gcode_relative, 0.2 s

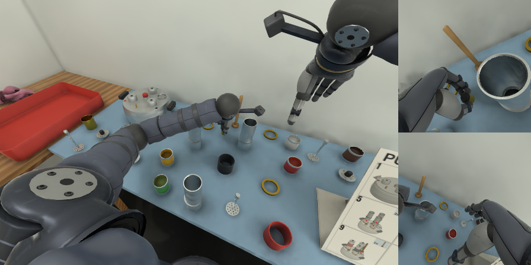R 509 35 307, 0 0 -100, 100 0 0, 96, tips 15 -12 123, 21 106 124, 4 106 125, -13 107 122, -28 104 102. L 580 240 60, 0 0 -100, -86 -50 0, 16, tips 15 -30 124, 23 -61 125, 6 -63 125, -9 -40 61, -21 -39 55. Base. Head 35 45. Camera 117 47 534, 58 41 -71, 57 -82 0

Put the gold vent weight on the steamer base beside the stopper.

T2 G91 G1 X-6.6 Y21.1 Z36.7 A0.0 B-0.1 C-2.0 S1.5
T2 M100 (thumb) 0.8 -2.1 0.0
T2 M100 (index) 0.7 1.1 0.1
T2 M100 (middle) 0.1 0.9 -0.6
T2 M100 (ring) 0.1 0.1 -1.7
T2 M100 (little) -0.6 0.0 -1.0
